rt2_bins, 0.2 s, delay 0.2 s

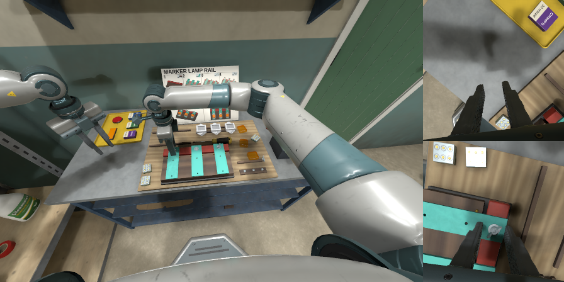R 544 123 70, 0 0 -100, 100 7 0, 40. L 517 368 148, 0 0 -100, 78 -62 0, 33. Base. Camera 133 -6 579, 65 -7 -76, -11 -99 0

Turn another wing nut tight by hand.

0 128 128 128 128 127 215 175 128 128 128 128 128 128 189 128 128 128
